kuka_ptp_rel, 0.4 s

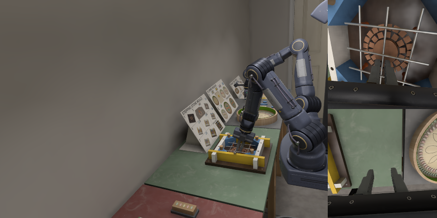R joints 40 11 33 106 -28 65 5, 390 -329 1017, 0 0 -100, 0 -100 0, 36. L joints -33 43 0 121 -67 30 4, 389 27 870, 29 3 -96, -96 1 -29, 8. Torso joints 523. Base. Camera 100 1275 1564, 49 -82 -30, -87 -48 -13

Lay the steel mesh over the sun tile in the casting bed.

R: PTP_REL {A1 0.02, A2 -0.06, A3 0.00, A4 0.06, A5 0.03, A6 -0.03, A7 -0.03}
L: PTP_REL {A1 0.26, A2 -1.60, A3 1.34, A4 -0.12, A5 2.24, A6 1.97, A7 -2.21}
L: GRIP(17.8)
